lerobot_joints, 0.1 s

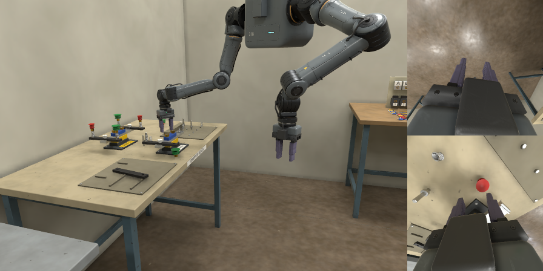R joints 12 0 36 73 44 -81 11, 383 -489 76, 0 1 -100, -100 -1 0, 52. L joints 38 69 -80 108 -54 -27 135, 301 370 137, 0 0 -100, 30 -96 0, 41. Torso joints 704. Base. Camera 1145 1121 544, -52 -81 -28, -84 54 -3
{"right_j1.pos": 12.1, "right_j2.pos": 0.0, "right_j3.pos": 35.6, "right_j4.pos": 72.8, "right_j5.pos": 43.9, "right_j6.pos": -80.6, "right_j7.pos": 11.1, "right_grip.pos": 55, "left_j1.pos": 37.5, "left_j2.pos": 69.2, "left_j3.pos": -80.4, "left_j4.pos": 107.6, "left_j5.pos": -54.4, "left_j6.pos": -27.4, "left_j7.pos": 135.0, "left_grip.pos": 44, "t1.pos": 703.7, "forward.pos": 0.0, "left.pos": 0.0, "turn_left.pos": 0.0}

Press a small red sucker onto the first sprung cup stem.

{"right_j1.pos": 11.9, "right_j2.pos": -0.5, "right_j3.pos": 40.0, "right_j4.pos": 71.9, "right_j5.pos": 41.0, "right_j6.pos": -78.3, "right_j7.pos": 9.8, "right_grip.pos": 55, "left_j1.pos": 37.5, "left_j2.pos": 69.2, "left_j3.pos": -80.4, "left_j4.pos": 107.6, "left_j5.pos": -54.4, "left_j6.pos": -27.4, "left_j7.pos": 135.1, "left_grip.pos": 44, "t1.pos": 703.7, "forward.pos": 0.0, "left.pos": 0.0, "turn_left.pos": 0.0}
